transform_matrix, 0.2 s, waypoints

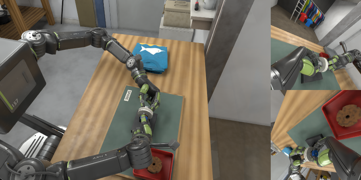R 595 34 95, -30 95 -5, 18 0 -98, 19, tips 13 32 124, 24 64 125, 6 67 125, -10 42 56, -22 42 51. L 591 96 93, -2 -97 -24, -100 0 10, 13, tips 20 -33 124, 23 -62 125, 6 -61 125, -10 -43 56, -22 -42 51. Base. Camera 664 -398 742, -16 65 -74, 97 25 1
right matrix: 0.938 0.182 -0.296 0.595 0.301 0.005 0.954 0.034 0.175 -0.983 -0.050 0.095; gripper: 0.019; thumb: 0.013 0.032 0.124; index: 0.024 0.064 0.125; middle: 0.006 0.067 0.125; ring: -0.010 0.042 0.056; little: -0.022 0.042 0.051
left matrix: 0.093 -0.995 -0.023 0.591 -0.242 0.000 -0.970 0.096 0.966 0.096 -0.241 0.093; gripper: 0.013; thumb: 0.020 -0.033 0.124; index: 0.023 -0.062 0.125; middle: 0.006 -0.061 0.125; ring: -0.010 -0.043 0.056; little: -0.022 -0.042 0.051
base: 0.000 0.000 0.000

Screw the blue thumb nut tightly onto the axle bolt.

right matrix: 0.950 0.055 -0.306 0.593 0.307 0.003 0.952 0.034 0.053 -0.998 -0.014 0.094; gripper: 0.004; thumb: 0.018 0.061 0.111; index: 0.021 0.049 0.120; middle: 0.006 0.048 0.118; ring: -0.011 0.042 0.056; little: -0.021 0.041 0.051
left matrix: -0.026 -1.000 0.013 0.592 -0.239 -0.006 -0.971 0.096 0.971 -0.028 -0.239 0.095; gripper: 0.001; thumb: 0.015 -0.062 0.111; index: 0.021 -0.046 0.119; middle: 0.005 -0.045 0.116; little: -0.021 -0.041 0.051
